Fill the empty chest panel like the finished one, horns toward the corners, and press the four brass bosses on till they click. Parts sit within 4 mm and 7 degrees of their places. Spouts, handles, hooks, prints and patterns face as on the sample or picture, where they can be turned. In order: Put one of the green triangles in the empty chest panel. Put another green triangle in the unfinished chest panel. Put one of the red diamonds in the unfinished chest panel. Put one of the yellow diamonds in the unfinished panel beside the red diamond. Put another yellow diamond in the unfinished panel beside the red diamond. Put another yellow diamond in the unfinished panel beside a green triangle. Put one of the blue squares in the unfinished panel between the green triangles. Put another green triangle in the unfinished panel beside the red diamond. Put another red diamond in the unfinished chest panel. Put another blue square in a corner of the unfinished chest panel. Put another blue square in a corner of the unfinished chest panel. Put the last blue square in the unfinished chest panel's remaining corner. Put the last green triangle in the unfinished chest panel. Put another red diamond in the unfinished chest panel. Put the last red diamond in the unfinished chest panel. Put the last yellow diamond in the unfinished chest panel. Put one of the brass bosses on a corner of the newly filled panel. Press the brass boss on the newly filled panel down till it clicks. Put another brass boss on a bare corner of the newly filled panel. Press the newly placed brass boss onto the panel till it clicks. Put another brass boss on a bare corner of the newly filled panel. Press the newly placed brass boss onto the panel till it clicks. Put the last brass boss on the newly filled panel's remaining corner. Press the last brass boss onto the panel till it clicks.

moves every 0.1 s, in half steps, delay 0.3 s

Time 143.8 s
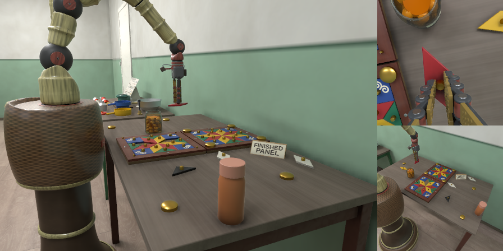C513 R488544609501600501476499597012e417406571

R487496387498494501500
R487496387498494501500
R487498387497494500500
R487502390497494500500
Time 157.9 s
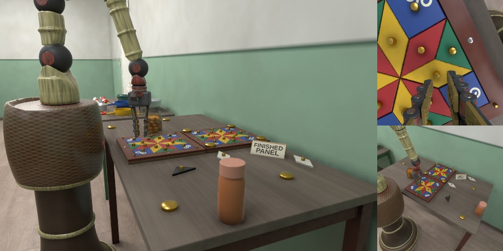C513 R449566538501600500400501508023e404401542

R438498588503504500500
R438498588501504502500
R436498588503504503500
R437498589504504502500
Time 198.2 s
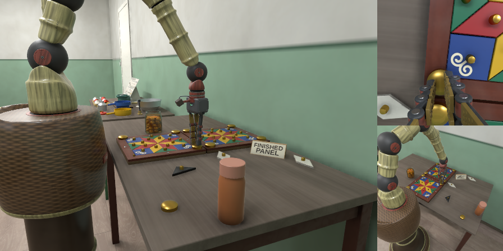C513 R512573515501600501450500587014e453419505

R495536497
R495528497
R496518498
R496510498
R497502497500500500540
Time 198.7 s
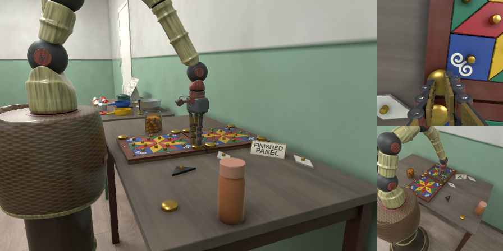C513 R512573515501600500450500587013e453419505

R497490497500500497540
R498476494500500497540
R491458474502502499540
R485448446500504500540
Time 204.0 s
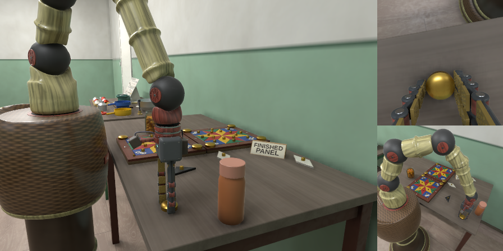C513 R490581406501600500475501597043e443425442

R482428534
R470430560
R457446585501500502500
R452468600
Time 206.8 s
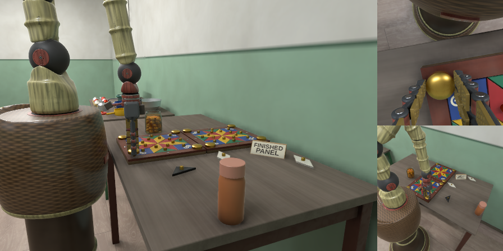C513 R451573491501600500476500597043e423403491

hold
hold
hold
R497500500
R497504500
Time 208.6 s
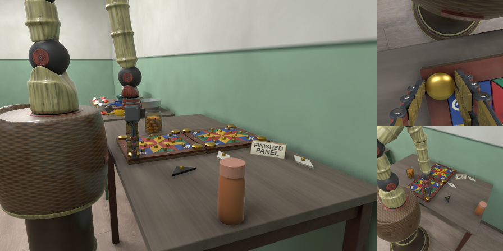C513 R451576491500600500476500597052e427405491

R497480497
R499466498
R499472498
hold
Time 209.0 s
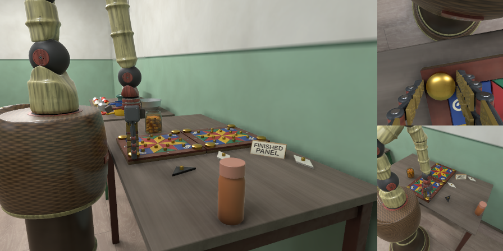C513 R451574491501600500476500597051e425404491

hold
R500498500500500500462
hold
hold
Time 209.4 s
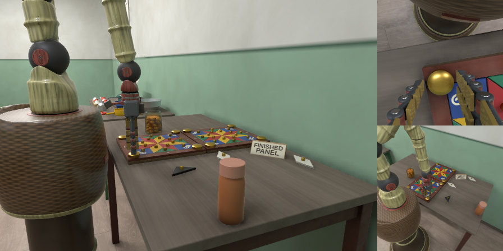C513 R451572491501600500476500597051e422402491

hold
hold
hold
hold
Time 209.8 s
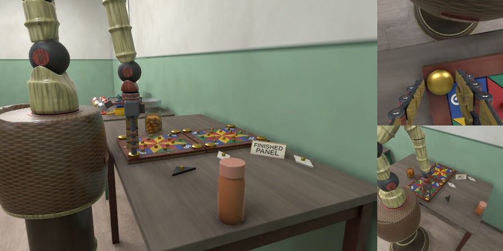C513 R451571491501600500475500597043e422402491

hold
hold
hold
R497498497
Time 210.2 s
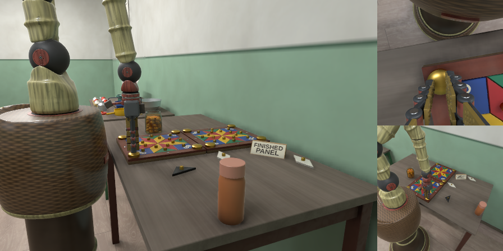C513 R451571491501600500476500597013e422402491

R497506497
R499514498
R499520498
R499526498
R496532498
R496538498
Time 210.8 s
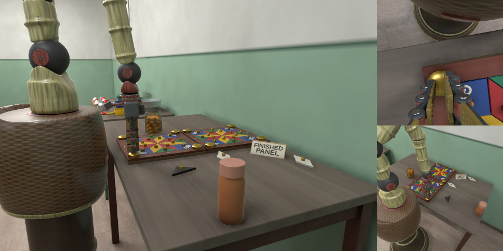C513 R451572491501600500476500597013e423403491

hold
hold
R497530497
R499524498
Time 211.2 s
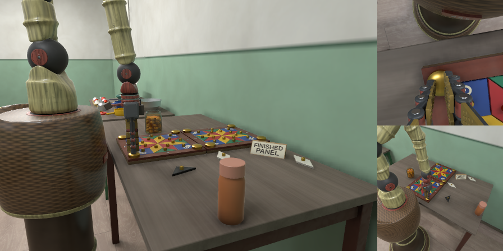C513 R451573491502600500476501597014e424403491

R499514498
R499506498500500500540
R499494498500500500540
R499476498500500500540
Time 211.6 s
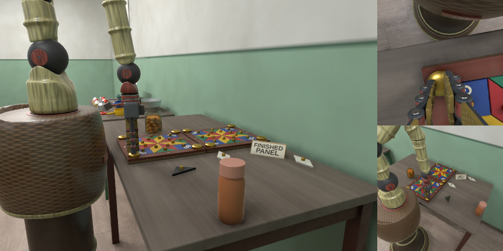C513 R451573491501600500476500597013e424403491

R497444503500500500540
R495416507502500499540
R495398515502500499540
R496392522500500500540
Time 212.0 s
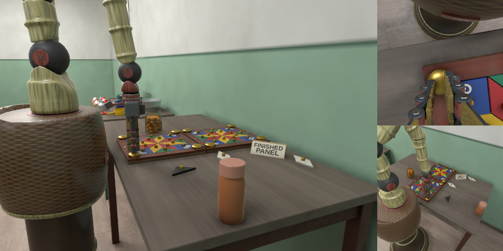C513 R451568491501600500476500597022e418399491

R499390533498500501540
R498394541500500503540
R498396549501500502540
R496400556501500502540
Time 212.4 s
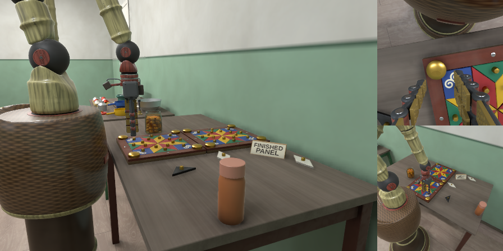C513 R451549495502600500476501597053e395388492

R494404563501500502540
R494410569501500502540
R495416573501500502539
R496422578
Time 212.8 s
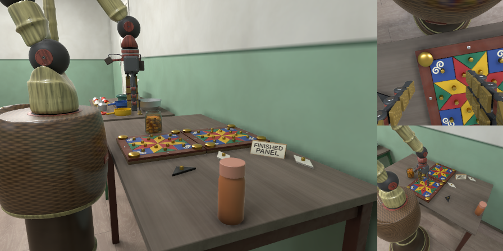C513 R450526508502600499476501597093e377384490

R493434572
R494446561
R495462544
R495476528
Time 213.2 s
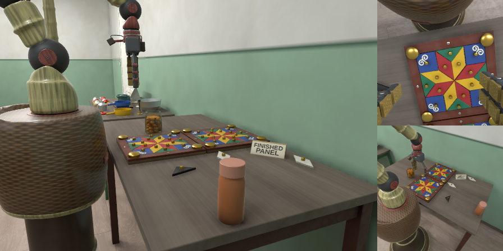C513 R450511523502600499476501597128e371383486

R496488511
hold
hold
hold
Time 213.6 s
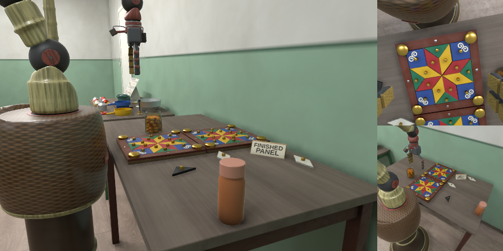C513 R449505530501600499476501597132e371382485

hold
hold
hold
hold
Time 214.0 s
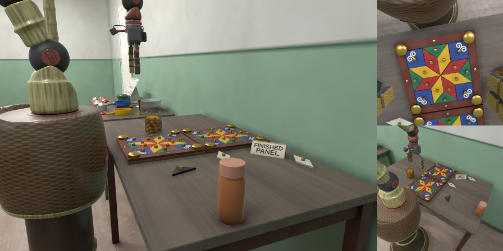C513 R449505530501600500476500597132e371382485

hold
R499496498
hold
hold
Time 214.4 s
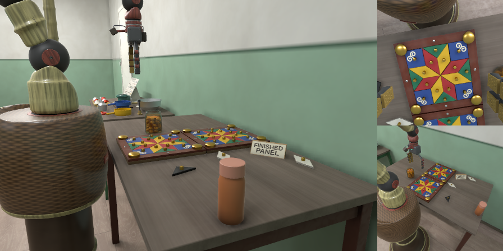C513 R449505530501600500476500597132e371382485

hold
hold
hold
hold
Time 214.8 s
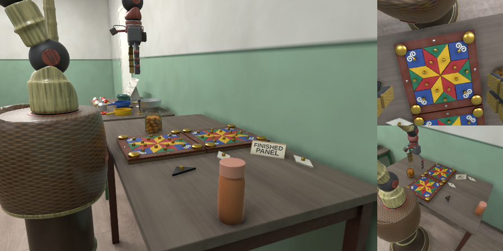C513 R449505530501600500476500597132e371382485

done
